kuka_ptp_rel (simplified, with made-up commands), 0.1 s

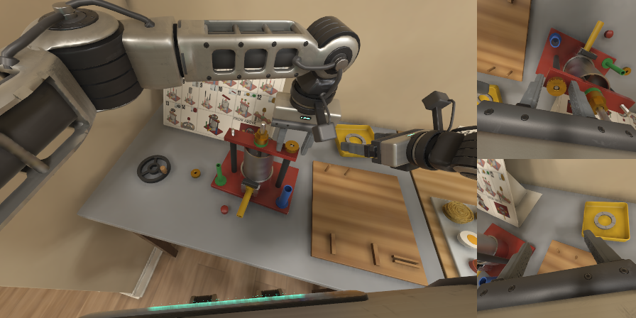R joints 67 98 -93 134 32 -29 54, 402 -332 177, 73 17 -66, 24 -97 0, 89. L joints 91 -12 -93 74 -89 88 -110, 380 -144 199, 1 0 -100, 27 96 1, 44. Torso joints 463. Base. Head -4 54. Camera 113 -5 527, 59 -4 -81, -7 -100 0

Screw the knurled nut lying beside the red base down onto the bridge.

L: PTP_REL {A1 0.04, A2 0.14, A3 -0.06, A4 0.14, A5 0.09, A6 -0.22, A7 12.91}
